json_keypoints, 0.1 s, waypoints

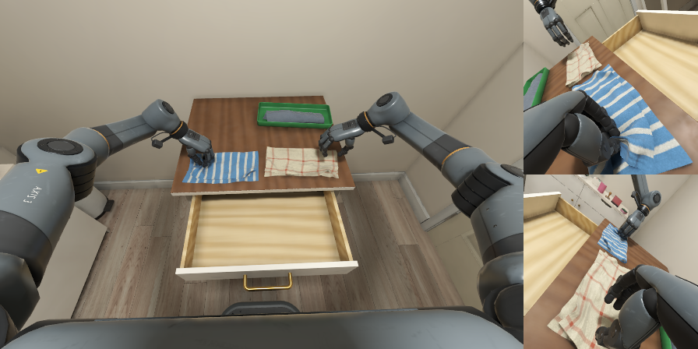R 626 -273 872, 2 4 -100, 14 99 4, 36, tips 17 20 123, 26 73 124, 6 73 124, -15 73 121. L 632 208 824, -5 10 -99, 1 99 10, 0, tips 16 -41 122, 24 -56 124, 6 -56 124, -13 -51 121. Base. Head -2 54. Camera 123 -2 1440, 59 -2 -81, -3 -100 0
{"right": {"points": [623.3, -277.5, 991.9, 622.0, -300.3, 870.8, 629.7, -245.0, 873.3], "thumb": [16.7, 20.4, 123.2], "index": [25.9, 72.5, 124.2], "middle": [5.6, 73.2, 124.0], "ring": [-15.0, 73.4, 121.0]}, "left": {"points": [638.0, 196.0, 943.4, 631.9, 218.1, 825.2, 631.6, 198.2, 823.2], "thumb": [16.5, -41.2, 122.1], "index": [24.3, -56.4, 124.5], "middle": [5.6, -56.4, 123.9], "ring": [-13.0, -51.5, 121.3]}, "base": [0.0, 0.0, 0.000], "head": [-0.029, 0.942]}

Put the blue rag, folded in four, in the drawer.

{"right": {"points": [622.6, -277.7, 992.6, 621.7, -299.5, 871.4, 629.7, -245.0, 874.1], "thumb": [16.8, 20.3, 123.2], "index": [26.3, 73.2, 124.1], "middle": [5.6, 73.3, 124.0], "ring": [-15.0, 72.7, 121.0]}, "left": {"points": [633.3, 198.4, 944.4, 629.2, 219.0, 825.9, 628.9, 198.9, 824.1], "thumb": [21.9, -72.3, 105.5], "index": [22.3, -36.4, 115.0], "middle": [5.6, -46.4, 119.3], "ring": [-13.1, -52.3, 121.3]}, "base": [-0.6, 0.0, -0.001], "head": [-0.031, 0.943]}
